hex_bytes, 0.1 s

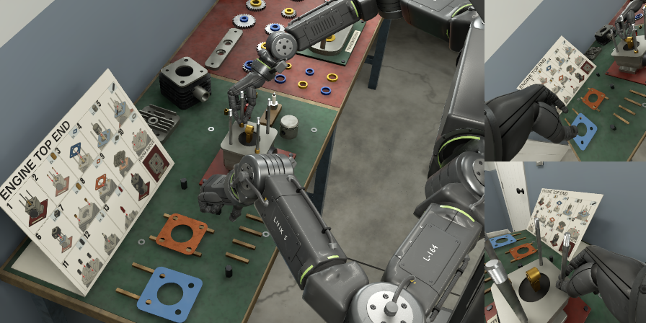R 5 1020 1098, 1 82 -57, -100 -2 -4, 0, tips 13 32 104, 15 45 105, 5 37 55, -8 34 49, -18 33 44. L -29 883 704, 0 100 0, 79 0 -61, 15, tips 13 -20 104, 12 -59 105, 6 -36 62, -8 -34 56, -18 -33 50. Base. Camera 1954, 0 73 68, 100 -1 0

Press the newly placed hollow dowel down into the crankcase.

7ED7FE813800800800FFF80080080080080080080180D7EC8008008007FC80E7F97FD804800800800800CF5800800800800800800800800800800800800800800800800800800
